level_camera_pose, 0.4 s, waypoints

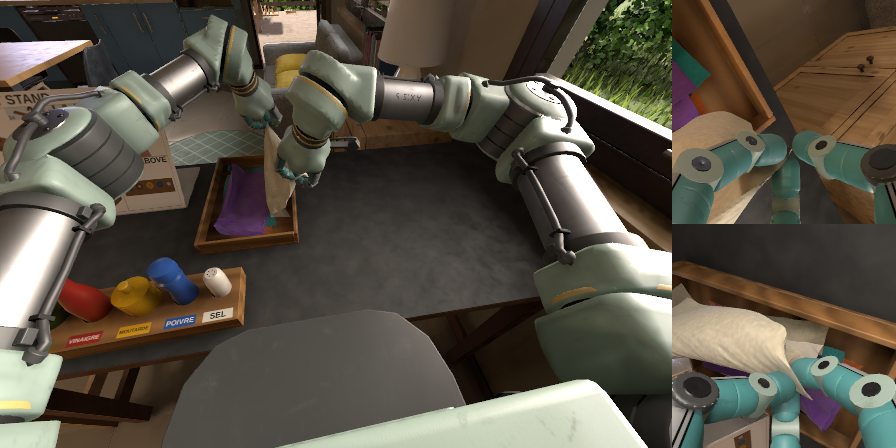R -86 327 435, -30 85 43, -30 34 -89, 0, tips 0 -1 139, 10 8 148, -7 5 146. L -184 311 642, 3 82 58, -22 -56 80, 5, tips 0 15 147, 8 -3 146, -8 -3 146. Base. Head -10 48. Camera 478, 0 75 66, 100 0 0
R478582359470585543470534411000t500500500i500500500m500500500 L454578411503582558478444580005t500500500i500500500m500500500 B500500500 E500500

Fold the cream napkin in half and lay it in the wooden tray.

R477582358470585543470534411000t500506497i494494496m503497498 L453578410503582558478444580000t500499500i496500498m503501499
